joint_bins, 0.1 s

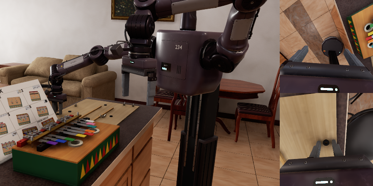R joints 71 60 -127 21 -52 43 37, 372 -731 24, 0 0 -100, 54 -84 0, 34. L joints 143 32 -131 103 -72 40 152, 478 185 351, 0 0 -100, 0 -100 0, 110. Torso joints 858. Base. Camera 956 774 548, -62 -75 -24, -78 63 5

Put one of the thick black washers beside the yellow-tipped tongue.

128 128 128 128 128 129 128 78 128 128 128 128 128 128 128 255 128 128 128 128
